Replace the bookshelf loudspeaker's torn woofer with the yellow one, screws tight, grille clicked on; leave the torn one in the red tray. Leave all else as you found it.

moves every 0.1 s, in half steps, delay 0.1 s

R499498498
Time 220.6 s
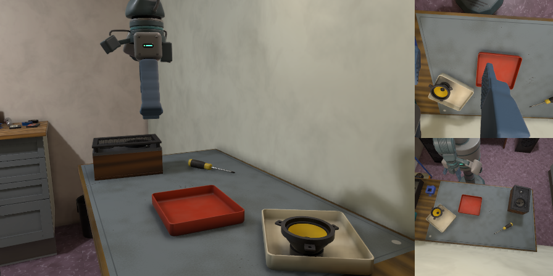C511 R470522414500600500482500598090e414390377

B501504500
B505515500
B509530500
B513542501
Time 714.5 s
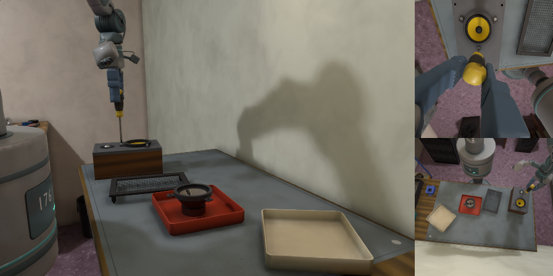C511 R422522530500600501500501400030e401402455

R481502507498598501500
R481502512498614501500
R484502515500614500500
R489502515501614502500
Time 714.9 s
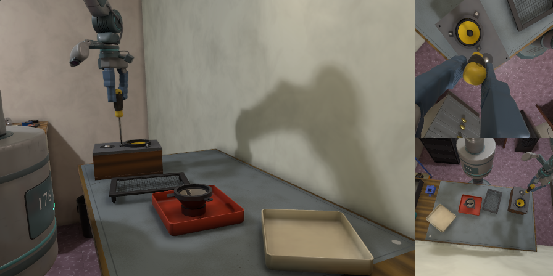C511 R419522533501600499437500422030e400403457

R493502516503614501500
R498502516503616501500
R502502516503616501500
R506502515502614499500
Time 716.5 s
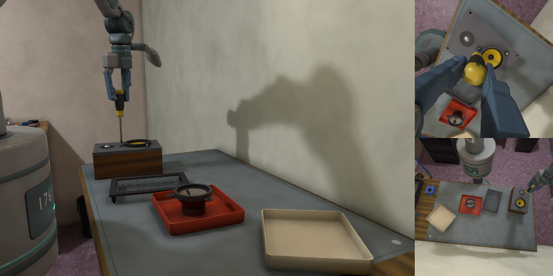C511 R427522537500600501585499553030e404406460

R496500478496606500500
R497492486496568501500
R498486494498516501500
R498486507498456501500
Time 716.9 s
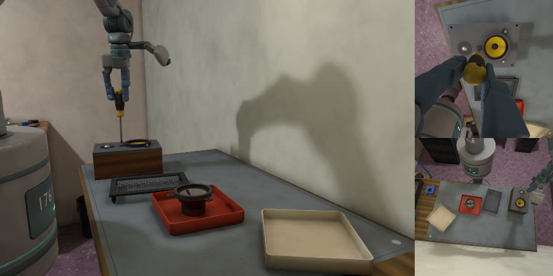C511 R427522534500600501600500495030e404405458

R499494513500408500500
R496498517502388499500
R491496516503384501500
R488496513503386501500
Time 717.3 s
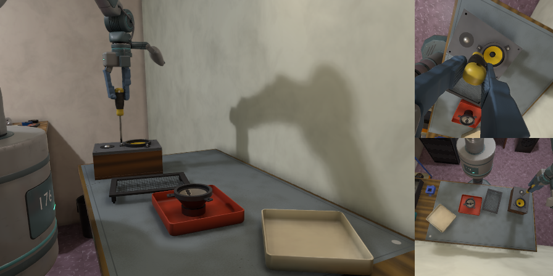C511 R427521537500600499587500550030e404406460

R485498512503386501500
R482498509503386501500
R480496504501386502500
R478496500501384502500
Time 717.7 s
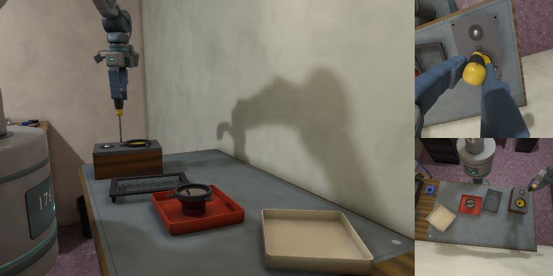C511 R424521540500600500517500599030e403407461

R479498495501384502500
R479498491500386500500
R482496488500386500500
R485496484500384500500
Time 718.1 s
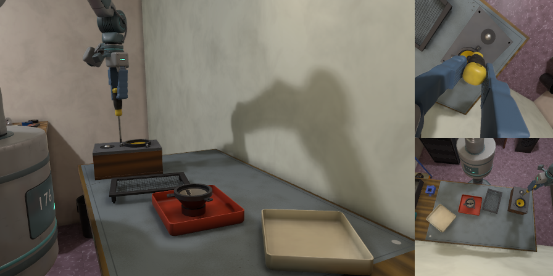C511 R420521539500600500427500568030e401406461

R486498482501384502500
R489498478500386500500
R496496478500386500500
R499498477500386500500
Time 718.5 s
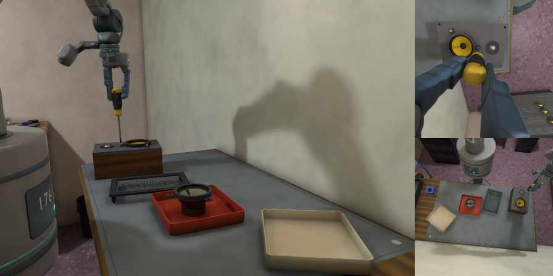C511 R417521536500600501401500487030e400404459

R505498479500386500500
R509496479499384498500
R512496482499384498500
R514498486500384500500
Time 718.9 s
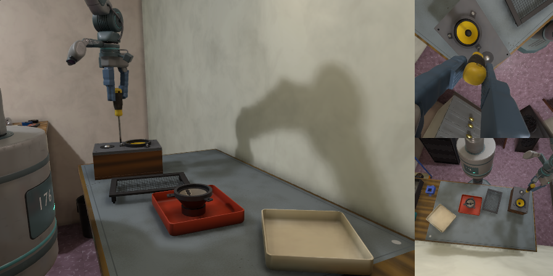C511 R419521532499600500447500415030e400403456

R515500490500394500500
R509504494501442497500
R499508496501492497500
hold
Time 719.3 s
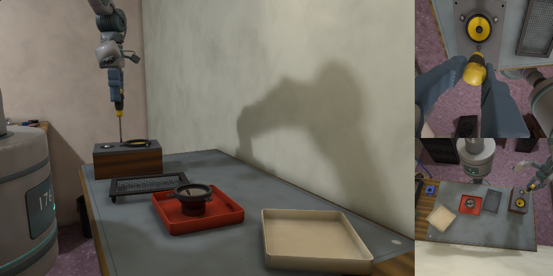C511 R422522531500600500503500400030e401402456

R497502497
hold
hold
R490502502498550501500
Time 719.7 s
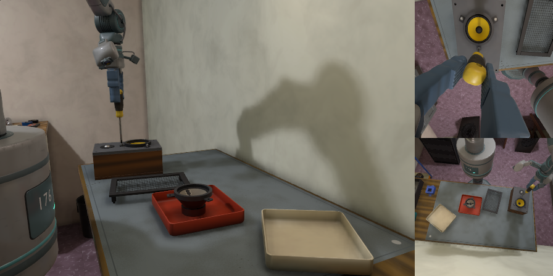C511 R421522531500600500500500400029e401402456

R483502507498598501500
R483502511498614501500
R485502512501614502500
R489502515503614501500
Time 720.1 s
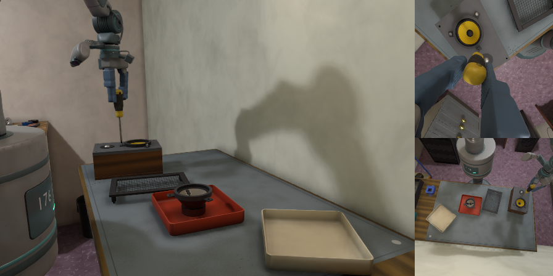C511 R419522533501600499437500422029e400403457

R493502516503614501500
R498502516503616501500
R502502516502616499500
R506502515502616499500
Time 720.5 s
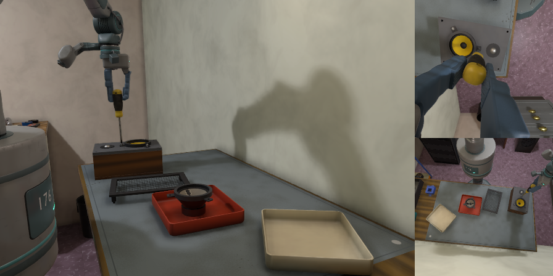C511 R418522537500600499400500498030e400405460

R509502512502614499500
R512502508502614499500
R515504505502616499500
R516504502501616497500
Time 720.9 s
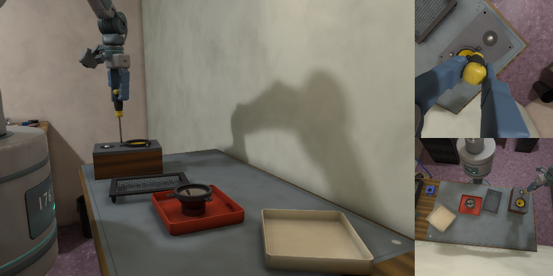C511 R421522540499600499433500574029e401407462

R516504498501616497500
R517504493499616498500
R517504489499616498500
R514504486499614498500
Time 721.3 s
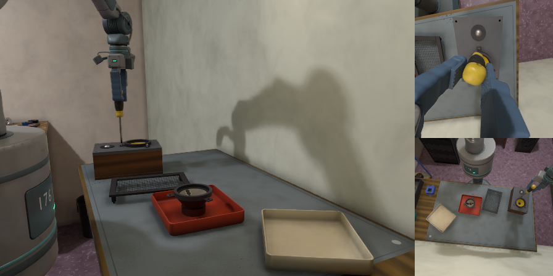C511 R424522540499600500514500599029e403408462

R510504481497614497500
R507504480497616497500
R504504477497616499500
R499504477497614499500
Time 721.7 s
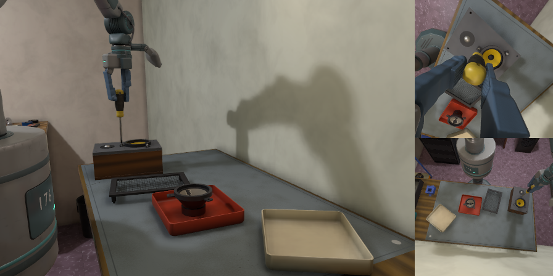C511 R427522537500600501578500562029e404406460

R496502478496606500500
R497494486496568501500
R498486494496516501500
R500486504498456501500
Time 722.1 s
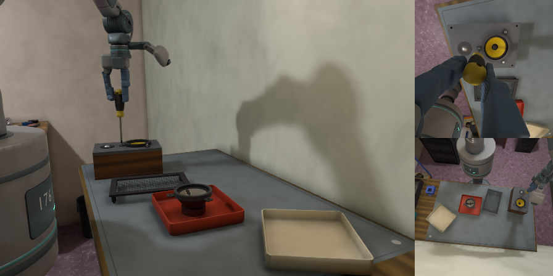C511 R427522534500600500600500495030e404405458

R499494513500408500500
R496498517501388502500
R491498516503386501500
R488498513504386500500
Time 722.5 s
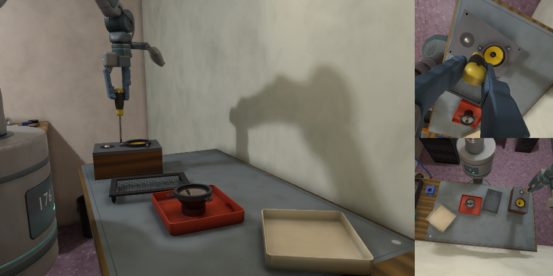C511 R427521537500600499580501559029e404406460

R485496510503384501500
R483496507501384502500
R481498506501386502500
R479496502503386501500
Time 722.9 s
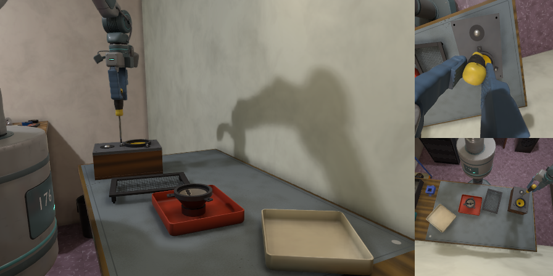C511 R424521540500600500505500600029e403407462

R479496495503386501500
R481496490501386502500
R482498488500384500500
R485498484500384500500
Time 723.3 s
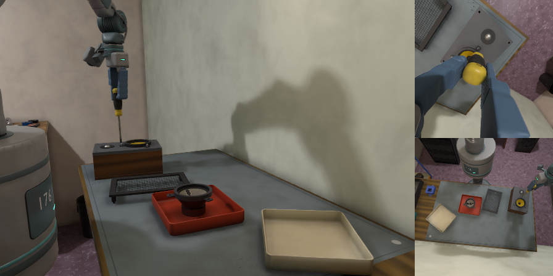C511 R420521540500600500435499576029e401406461

R488498481500386500500
R492496480500386500500
R496496478500384500500
R500498478498384501500
